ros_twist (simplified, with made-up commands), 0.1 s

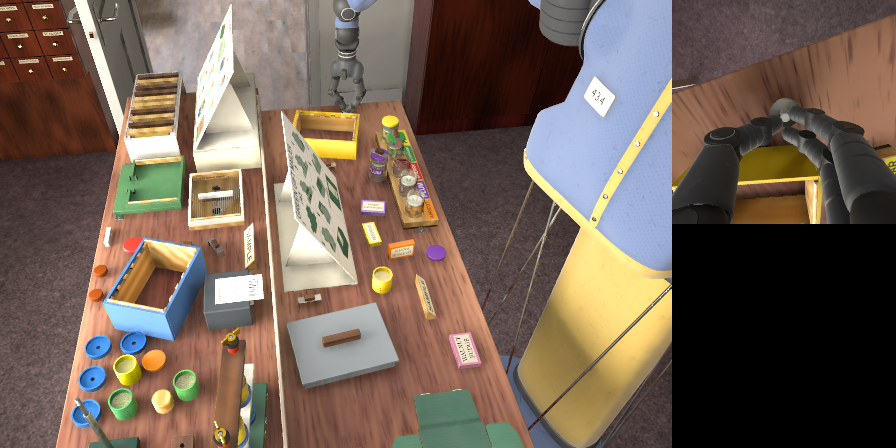R 166 -994 835, 0 4 -100, -80 60 2, 2, tips 0 -13 176, 15 15 179, -15 9 177. Base. Camera 863 522 1956, -28 -64 -72, -92 40 0

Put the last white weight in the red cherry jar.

twist: {linear: {x: -0.002, y: 0.154, z: 0.166}, angular: {x: -0.02, y: -0.01, z: 0.13}}
gripper: {position: 0.000}
thumb: {thumb_x: 0.000, thumb_y: 0.000, thumb_z: 0.000}
index: {index_x: 0.000, index_y: 0.000, index_z: 0.000}
middle: {middle_x: 0.000, middle_y: 0.000, middle_z: 0.000}
cmd_vel: {linear: {x: 0.000, y: 0.000}, angular: {z: 0.00}}
